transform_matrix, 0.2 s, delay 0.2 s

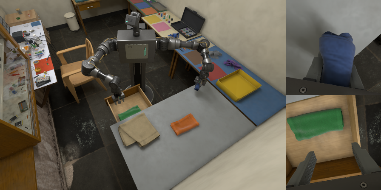R 526 -183 912, 0 0 -100, 45 -89 0, 66. L 337 640 864, 0 1 -100, -58 -82 -1, 30. Base. Camera 1220 -4 2038, -56 3 -83, 5 100 1
right matrix: 0.894 0.449 -0.003 0.526 0.449 -0.894 -0.002 -0.183 -0.003 0.000 -1.000 0.912; gripper: 0.066
left matrix: 0.817 -0.577 0.001 0.337 -0.577 -0.817 0.007 0.640 -0.003 -0.007 -1.000 0.864; gripper: 0.030
base: 0.000 0.000 0.000

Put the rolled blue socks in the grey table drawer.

right matrix: 0.893 0.449 -0.003 0.526 0.449 -0.893 -0.001 -0.183 -0.003 0.000 -1.000 0.912
left matrix: 0.784 -0.621 -0.002 0.347 -0.621 -0.784 0.006 0.571 -0.005 -0.003 -1.000 0.869
